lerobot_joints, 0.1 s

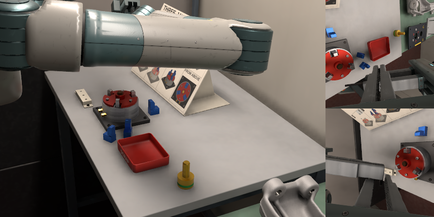R joints 82 27 -98 123 -124 38 -50, 502 123 224, 15 75 -64, -30 -58 -75, 24. L joints 63 39 -56 103 108 -88 -135, 527 97 247, -31 -58 -75, -15 -75 64, 4. Torso joints 833. Base. Camera -148 -961 735, 53 70 -48, 80 -60 1
{"right_j1.pos": 82.4, "right_j2.pos": 27.3, "right_j3.pos": -97.5, "right_j4.pos": 122.6, "right_j5.pos": -124.4, "right_j6.pos": 38.0, "right_j7.pos": -49.8, "right_grip.pos": 18, "left_j1.pos": 62.7, "left_j2.pos": 39.2, "left_j3.pos": -56.1, "left_j4.pos": 102.9, "left_j5.pos": 107.9, "left_j6.pos": -88.2, "left_j7.pos": -135.2, "left_grip.pos": 3, "t1.pos": 833.2, "forward.pos": 0.0, "left.pos": 0.0, "turn_left.pos": 0.0}

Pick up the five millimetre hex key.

{"right_j1.pos": 82.4, "right_j2.pos": 27.2, "right_j3.pos": -97.5, "right_j4.pos": 122.5, "right_j5.pos": -124.3, "right_j6.pos": 38.0, "right_j7.pos": -49.8, "right_grip.pos": 0, "left_j1.pos": 62.7, "left_j2.pos": 39.1, "left_j3.pos": -56.1, "left_j4.pos": 102.9, "left_j5.pos": 107.9, "left_j6.pos": -88.2, "left_j7.pos": -135.2, "left_grip.pos": 0, "t1.pos": 833.2, "forward.pos": 0.0, "left.pos": 0.0, "turn_left.pos": 0.0}
